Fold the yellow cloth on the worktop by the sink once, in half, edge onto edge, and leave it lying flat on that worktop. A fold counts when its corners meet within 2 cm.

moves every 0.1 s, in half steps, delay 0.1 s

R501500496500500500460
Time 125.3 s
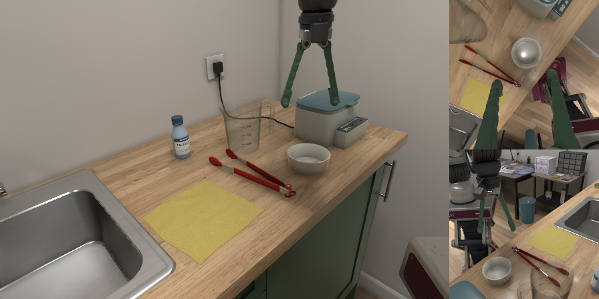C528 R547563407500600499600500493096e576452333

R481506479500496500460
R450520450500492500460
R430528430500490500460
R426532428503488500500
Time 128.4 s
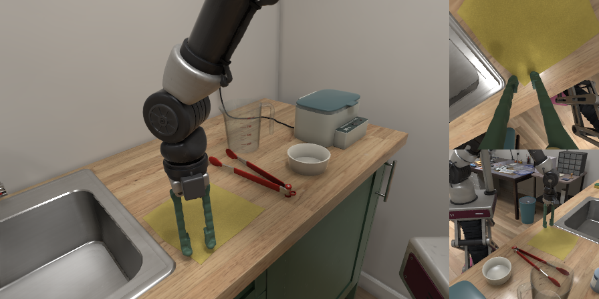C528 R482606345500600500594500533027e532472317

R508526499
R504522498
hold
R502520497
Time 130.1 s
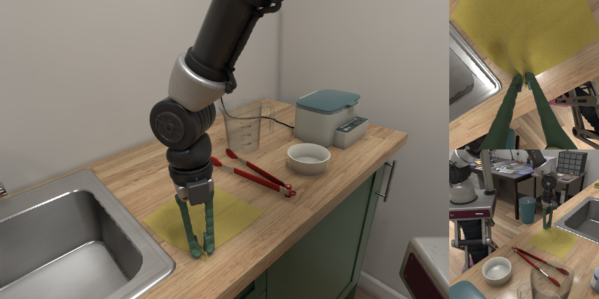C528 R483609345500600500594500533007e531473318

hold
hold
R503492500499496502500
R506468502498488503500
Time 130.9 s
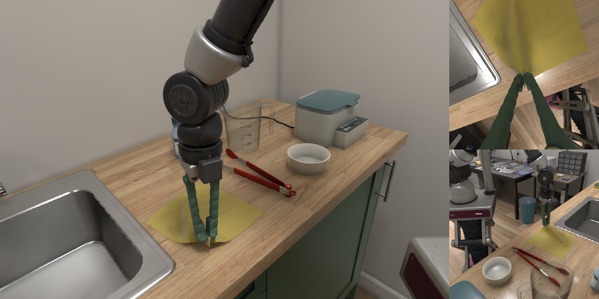C528 R486600348495600498588506547002e538467321

R518480516498480506500
hold
R501498498500498500500
hold
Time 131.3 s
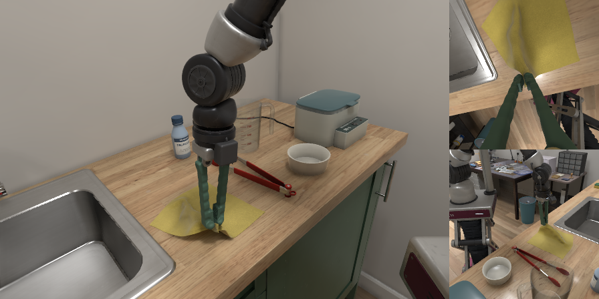C528 R489597351491599496582510557002e546464326

hold
hold
hold
R516492512498486506500
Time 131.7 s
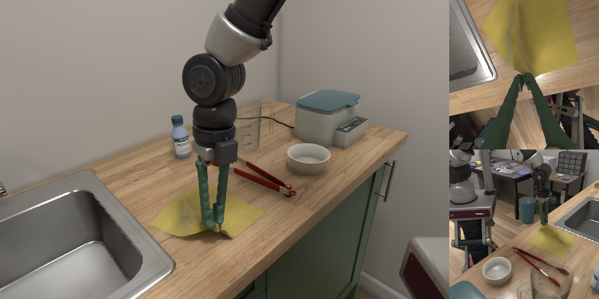C528 R489597351491599495582510557002e546464327

R535484527496470512500
R543486536495464514500
R543496536493464513500
R537508534495464511500
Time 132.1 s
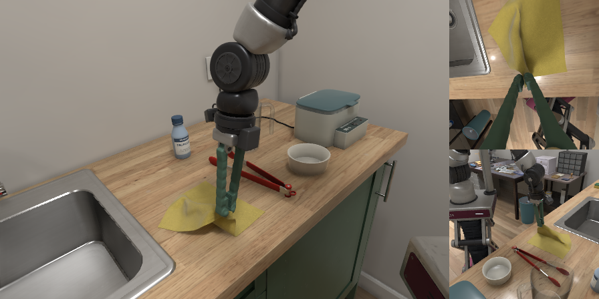C528 R496595358484598490567518572002e556463335

R537516534496464512500
R537524534495464514500
R531534529495466514500
R519544521495466514500
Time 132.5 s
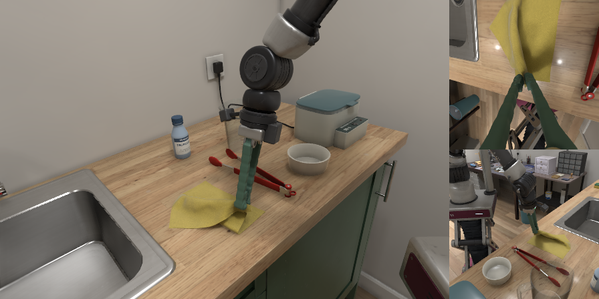C528 R504598364480596483546525585002e569467349

R513546512496468512500
R508528503498480506500
R501508498
hold
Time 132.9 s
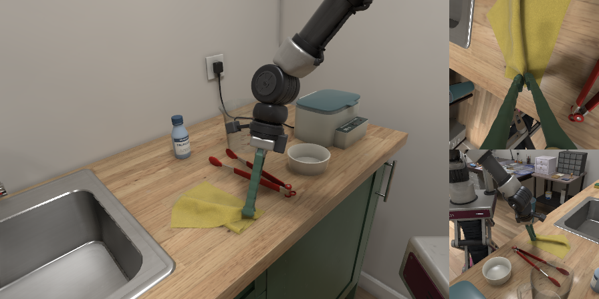C528 R507607368476594475525531592002e575478361

hold
hold
R500498497500500500526
hold
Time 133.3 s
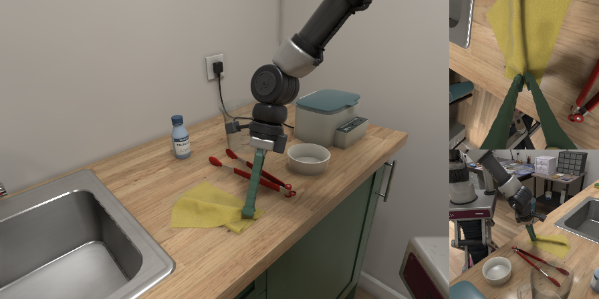C528 R507607368476594475525531592002e575478361

hold
hold
R489486495501502498500
R466458493503506495500
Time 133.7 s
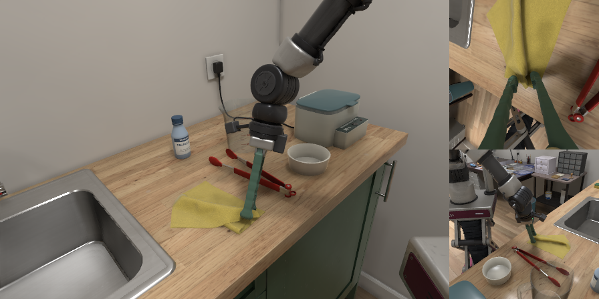C528 R507606368476594475525531592028e575478361

R441446493507512493500
R427460489509520487500
R418476488513524482500
R414488490514526480500
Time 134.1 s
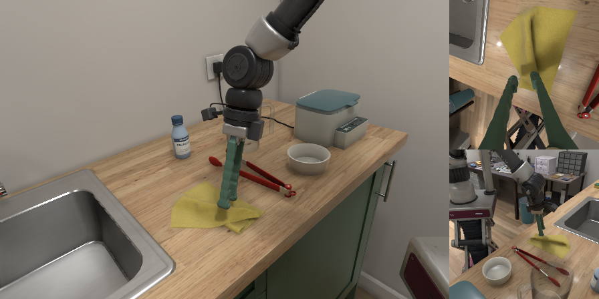C528 R494597367481597482538524590028e565472352

R415498488516526482500
R417508490516526482500
R421520490516526482500
R431536490514526483500
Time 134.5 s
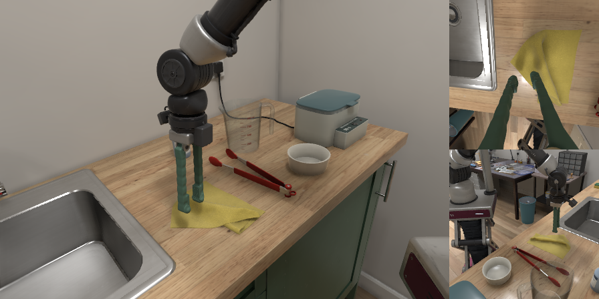C528 R475598366494600495557508582028e543476339

R450536491512522487500
R476520495
hold
R504498498502500501500
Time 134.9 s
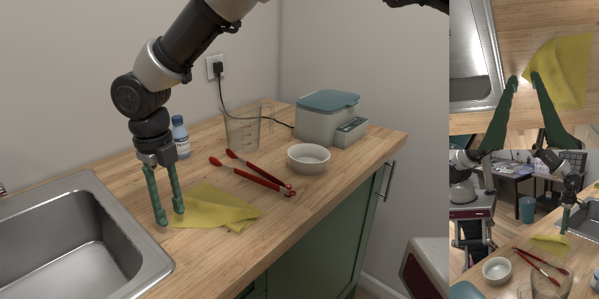C528 R466604365502600502567498575028e529486331

hold
hold
R497514498
R497526498
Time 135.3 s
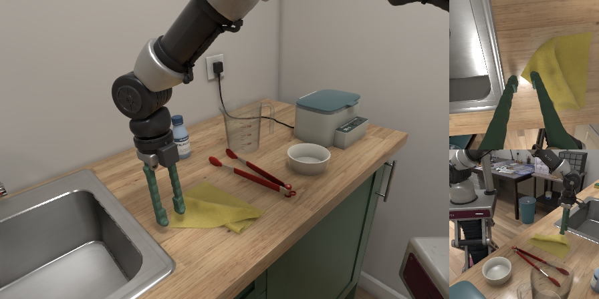C528 R466604365502600502567497575028e529486331

R495528497
R498520496
R502510497
hold
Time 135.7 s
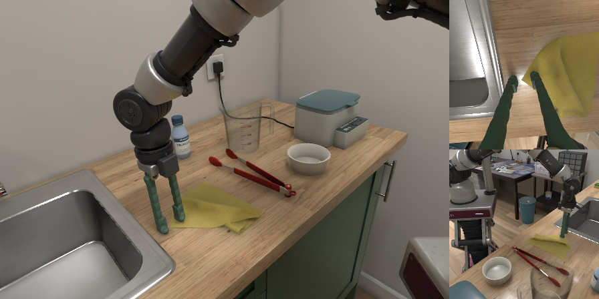C528 R465609365502600502566497575028e527489331

R500502497
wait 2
R500506497
R500508497
hold
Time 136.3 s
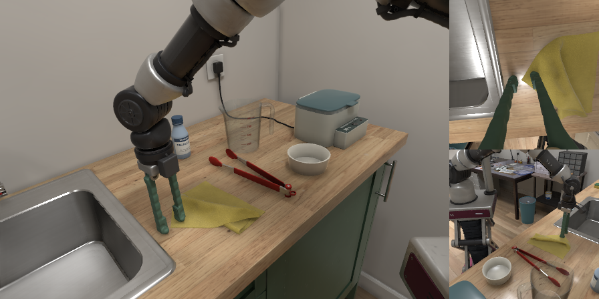C528 R466609365502600502567497575028e527489331

hold
R500506497500500500472
hold
R501504498
R502500497
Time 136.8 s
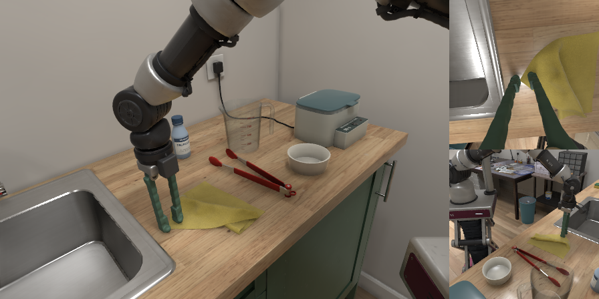C528 R465609365502600503567497575005e527490331

R503480500497496500500
R505456506496490502500
R509446519493486503500
R513454524493484503500
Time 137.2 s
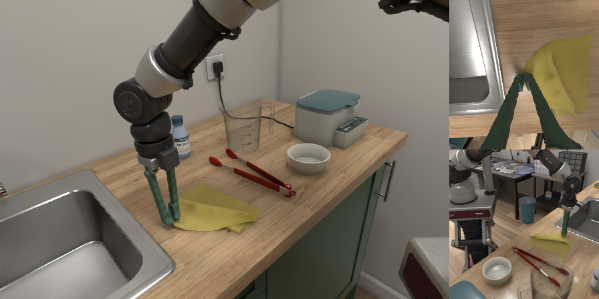C528 R466604366501600501564498577000e529487332

R507474515496488502500
hold
R501498496
hold
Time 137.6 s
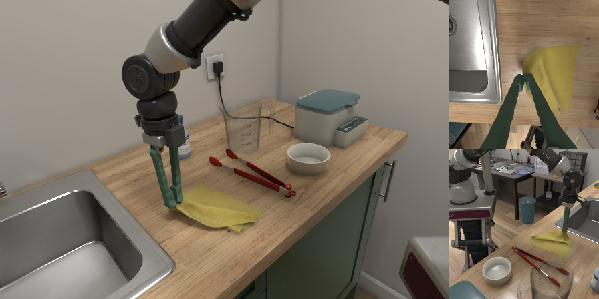C528 R467598370499600498557502582000e533484336

R501500498500502500500
R500510493501508498500
R500520486505516496500
R498524482507520497500
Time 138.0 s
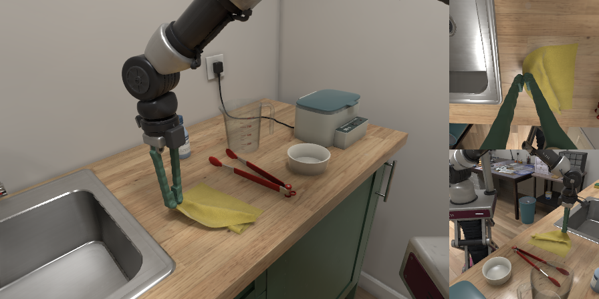C528 R468599370500600498559502581000e533485335

R499524484507520497500
R503528492504512498500
R504528498
R503518500
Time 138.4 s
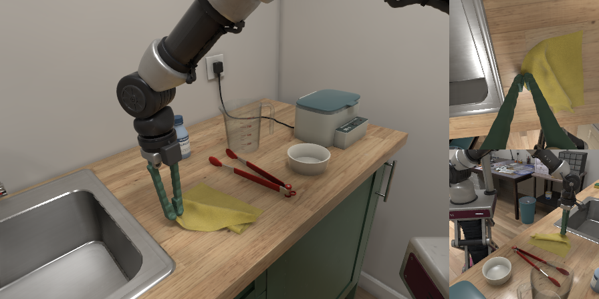C528 R467604367502600502569497572000e529487332

hold
hold
hold
R493492490500500500527
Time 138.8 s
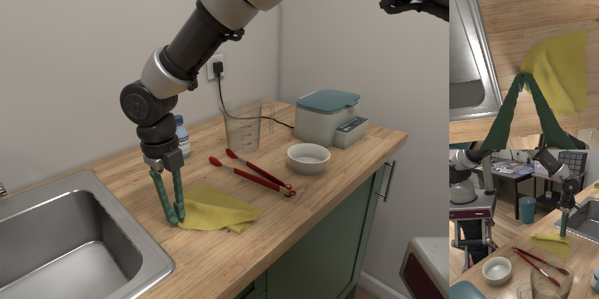C528 R468607367502600502569497572000e528488332

R486488482
R489490485
hold
hold
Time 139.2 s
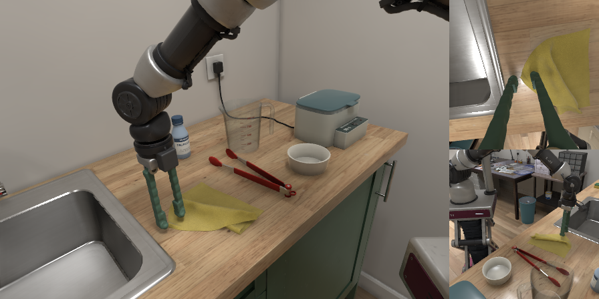C528 R466606365502600502569497572028e528488331

hold
hold
hold
R496506495500504500500
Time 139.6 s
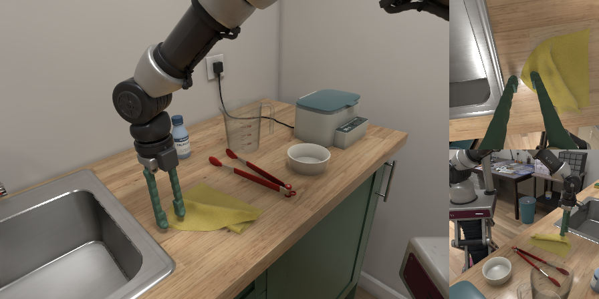C528 R466606365502600502569497572028e528488331

R493514495500506500500
R493518495
R497516498500504500500
hold
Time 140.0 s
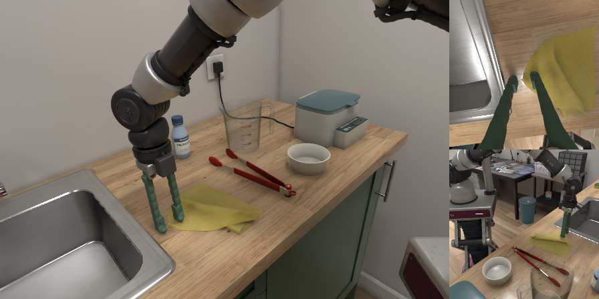C528 R465609365502600502572497570028e526490331

hold
R501506498500500500473
hold
hold
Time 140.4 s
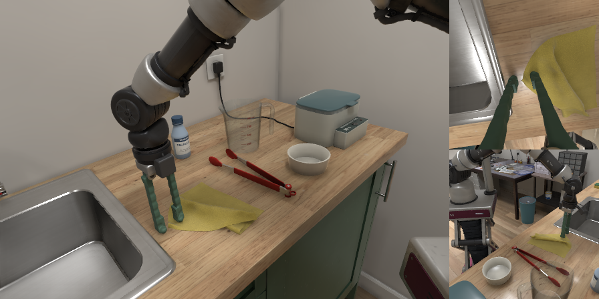C528 R465609365502600502572497569020e526490331

R499506494
R501500496500498500500
R503478500499494502500
R505454506496488502500
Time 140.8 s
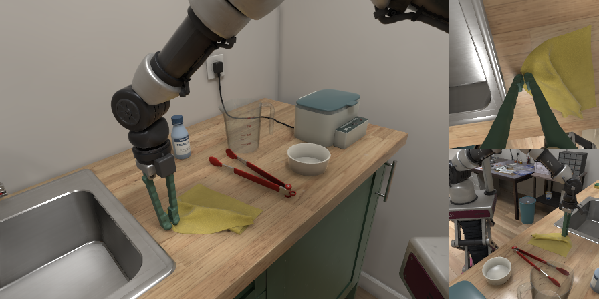C528 R465609365502600502572497570002e526490331

R508446516493482503500
R509456521493480503500
R506474516496486502500
hold
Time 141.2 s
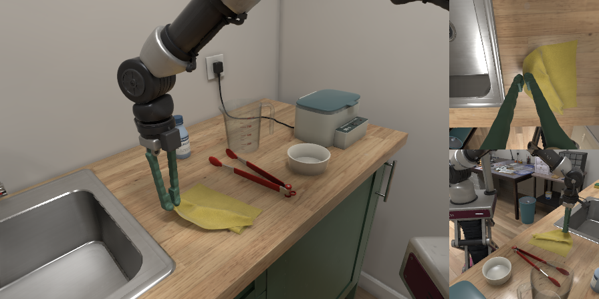C528 R466599370500600498562502578002e532486335

hold
hold
hold
hold
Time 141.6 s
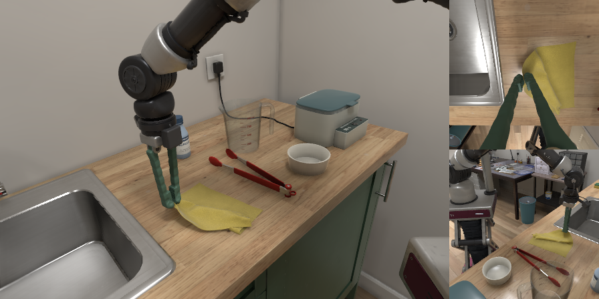C528 R466598370500600498562502579002e532485335

R509482519494486501500
R516468543490472503500
R523470558489468505500
R524480559489468505500
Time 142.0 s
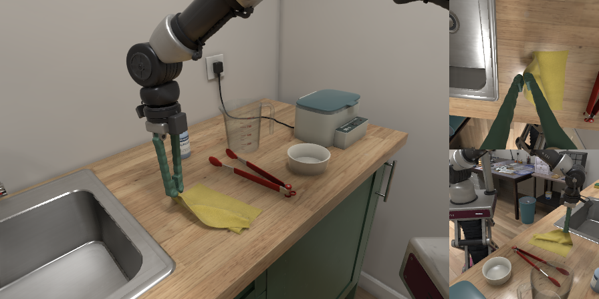C528 R469594376499600493550507586002e535486340

R523488558490468503500
R523498561490466503500
R523512561489466505500
R524522556489468505500
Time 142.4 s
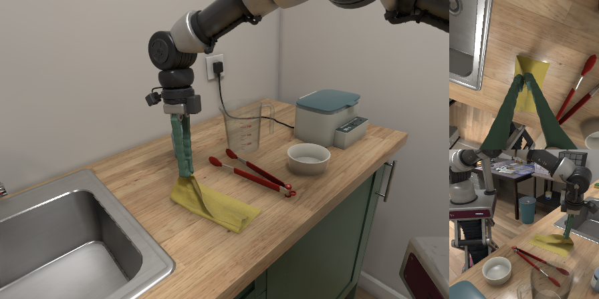C528 R473592388499599486530514594002e540493351

R522534545490468503500
R520544537490468503500
R515550520492470504500
R513546507493476503500
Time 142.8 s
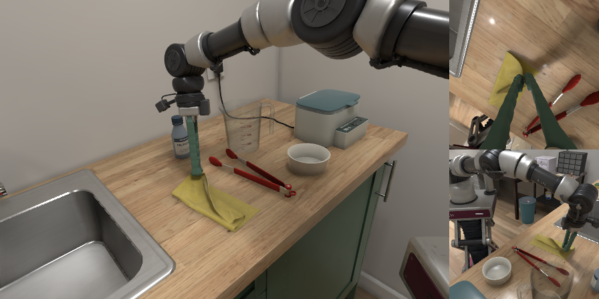C528 R478601401501597476503524597002e540511359

R511528495496486502500
hold
hold
hold
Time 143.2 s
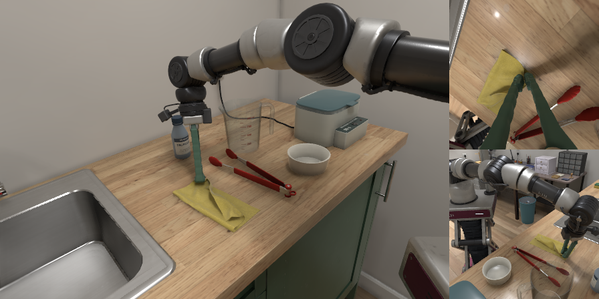C528 R478606402502596473494527596002e538522360

hold
R505498489500500500514
hold
hold
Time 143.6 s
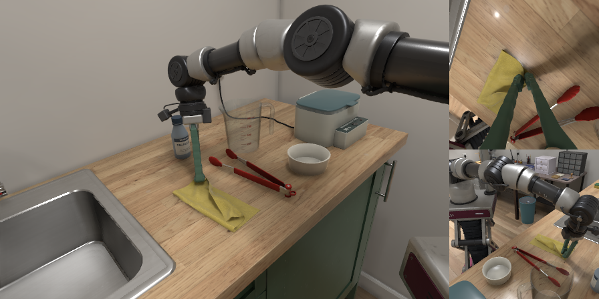C528 R478606402502596473494527596008e538523360

hold
R510494485
R513472485503506500500
R516444482506514499500
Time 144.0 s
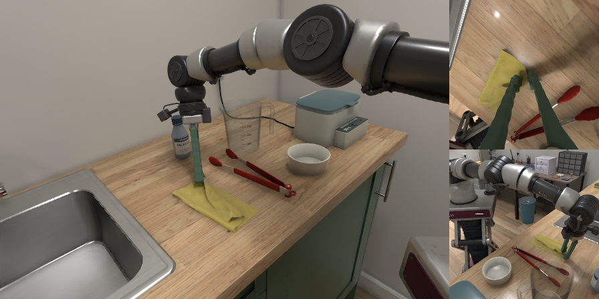C528 R478606402502596473495527596016e538523360

R519442477507524497500
R519460470507532497500
R517478466505536496500
R518482464505538496500
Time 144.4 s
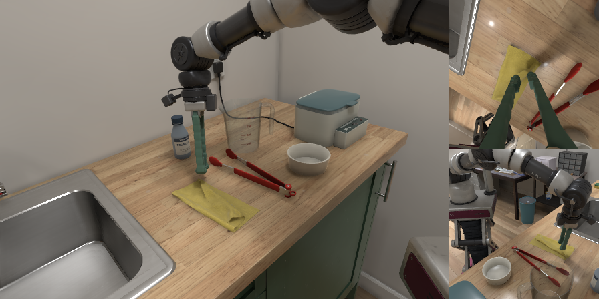C528 R481596397499597478514522596016e545502359

R519484460506536495500
R520486458506536495500
R520492458506536495500
R520494458505536496500
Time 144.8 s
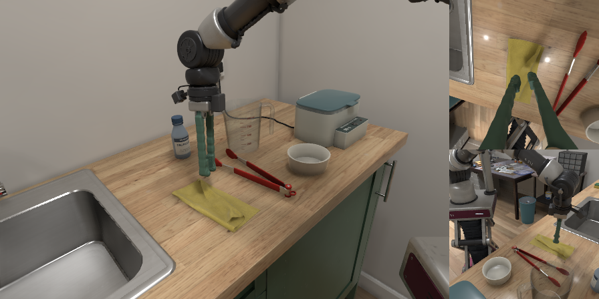C528 R486593389497599483541517590016e549487354

R520496458505536496500
R519496460506534495500
R517500458506534495500
R519502457506536495500
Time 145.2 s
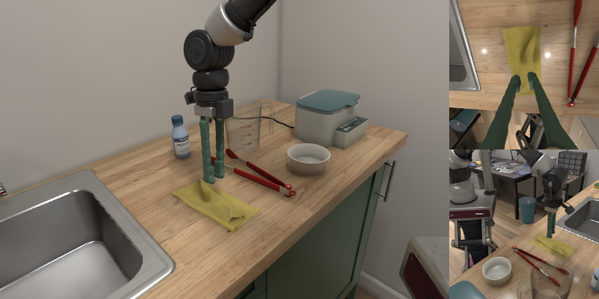C528 R490592381496599489564511576016e551476346

R520504458506534495500
R517506458506534495500
R516510460506536495500
R518512461506536495500
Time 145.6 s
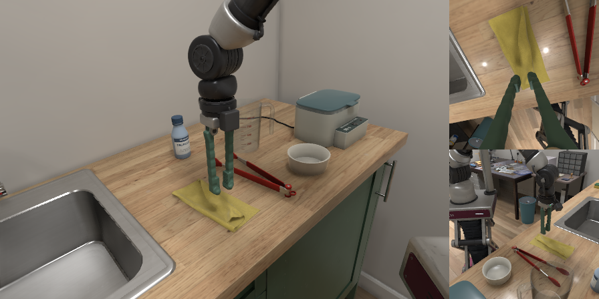C528 R493594373497600494581506559016e549469337

R516520464506536495500
R511526471506534495500
R506518482504522498500
R503506492
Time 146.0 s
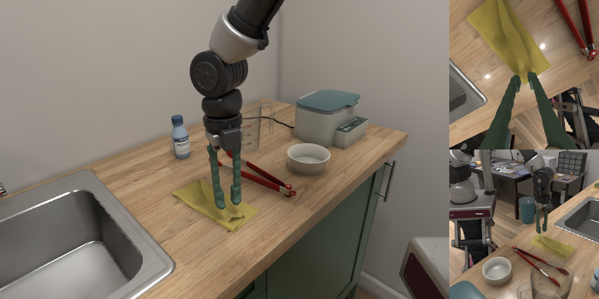C528 R497599366500600500594500533016e545467329

hold
hold
R497508498501512498514
R497516500501526498500
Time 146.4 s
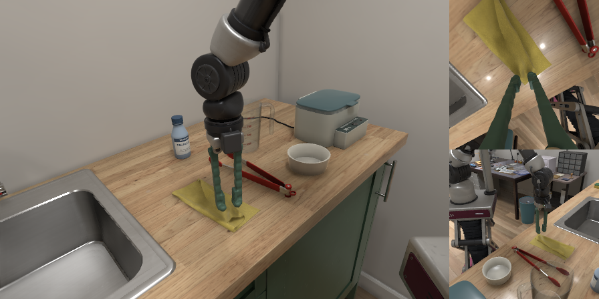C528 R497599366500600500595500531016e544467328

R497520500500532500500
R499520502500532500500
R498518499500530500500
R500518497500528500500
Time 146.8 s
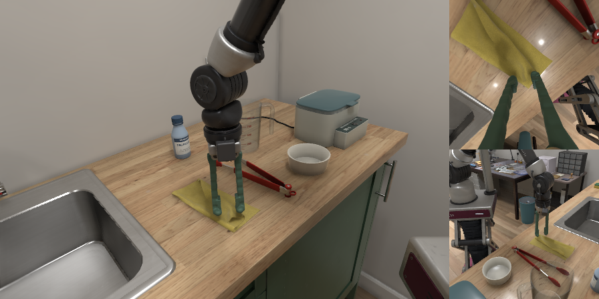C528 R496603367500600500600500508030e541470328

R500520497500520500500
R501520498
R500512497
hold
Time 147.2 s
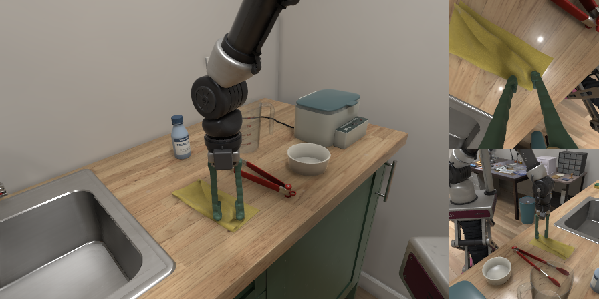C528 R496608367500600500600500496030e538472328

hold
hold
R500500497500500500490
R500500497500500500490
R500498497500500500490
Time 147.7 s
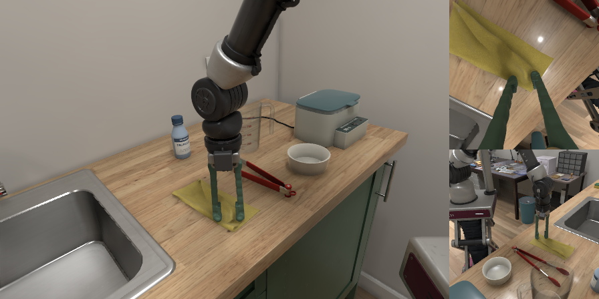C528 R496608367500600500600500496029e538473328

R500498497500500500490
R501498498502500501490
R502500497500500500495
hold
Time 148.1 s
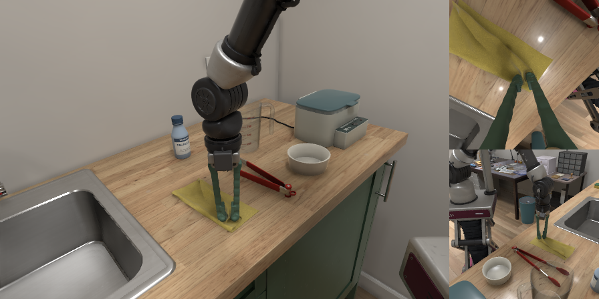C528 R496608367500600500600500496008e538472328

hold
hold
R500498497
hold
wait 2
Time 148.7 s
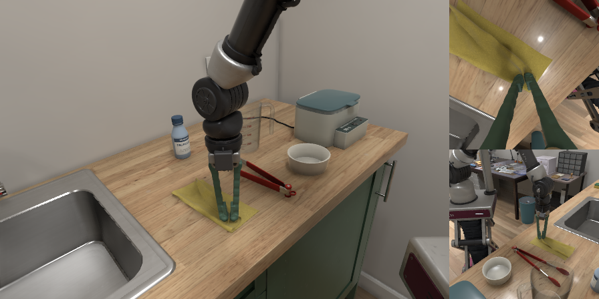C528 R496608367500600499600500496002e538473328

hold
hold
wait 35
R501492498502496501500
R504482501499488504500
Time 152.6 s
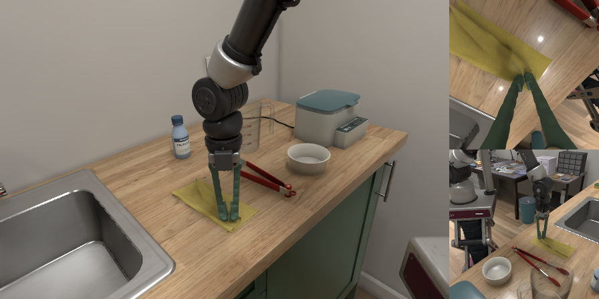C528 R496608367500600499600500496002e538473328

R510476503497482505500
R514478505495480507500
R512486504495484507500
hold
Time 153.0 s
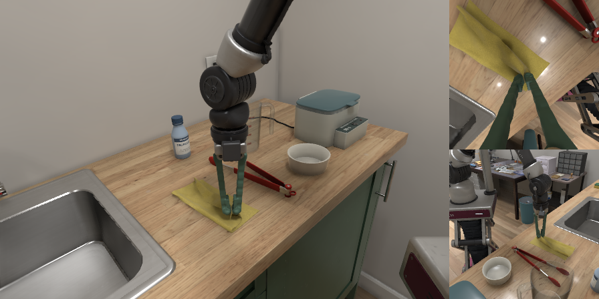C528 R498604368496600497600504508002e544469331

R501496498
hold
hold
hold
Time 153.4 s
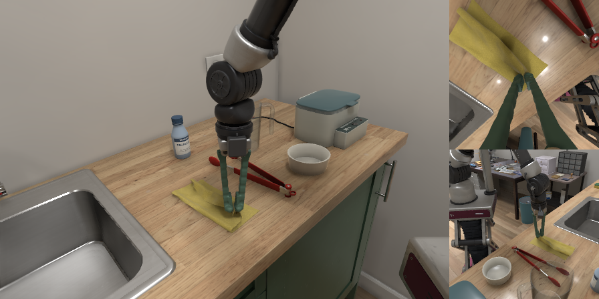C528 R499603368495600496599506511002e546468333

hold
R513494502499486504500
R526492509496472509500
R532496513493468513500
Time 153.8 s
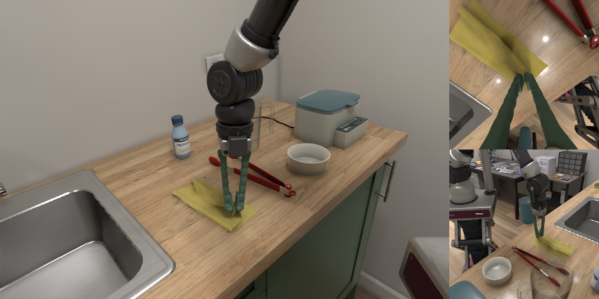C528 R500603368494600496599507515002e548468334

R531506512492468511500
R524518507493468510500
R517526504493470510500
R509518501495480507500
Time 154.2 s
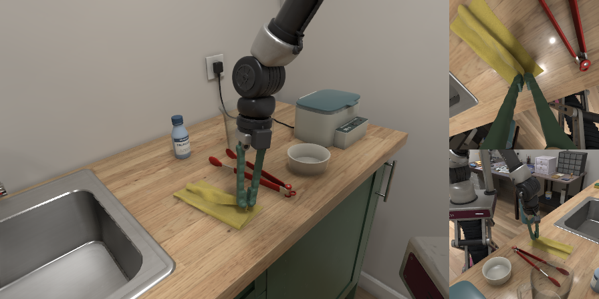C528 R506604371487598488591516538002e558469345

hold
hold
hold
hold
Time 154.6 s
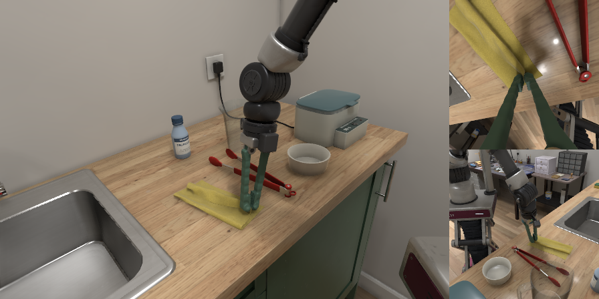C528 R508606372485598485587520545002e561471349

hold
hold
R500498497502500501512
hold
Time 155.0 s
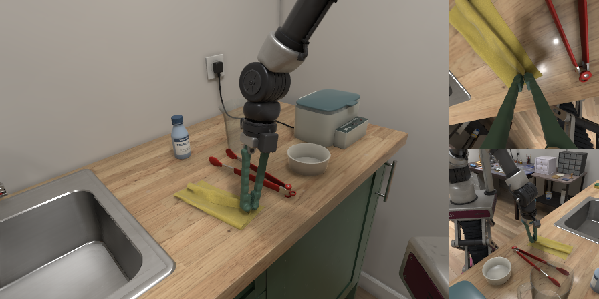C528 R508606372485598485587520545002e561471349

R500498497500500500500
hold
R501500498501500498500
R508502506510500490500
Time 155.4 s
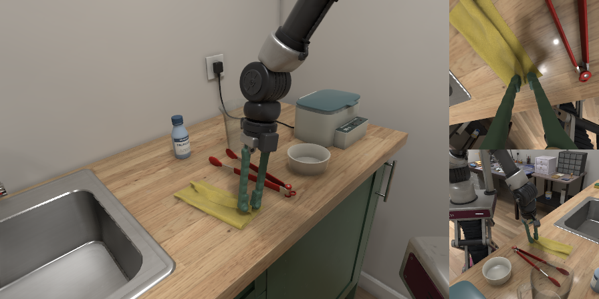C528 R508606372485598485587520545014e561471349

R514500515517500483500
R513496517521498481500
R514488515520502482500
R511470515511512488500
